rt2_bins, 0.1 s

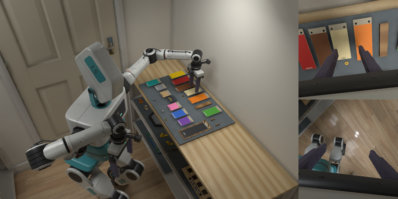R 297 -224 249, 0 0 -100, 0 -100 0, 128. L 405 596 77, 0 0 -100, 74 -67 0, 61. Base. Camera 726 -838 1308, -31 67 -68, 92 39 -3

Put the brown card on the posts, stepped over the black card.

0 128 128 128 128 128 128 0 119 145 125 128 128 128 133 128 128 128
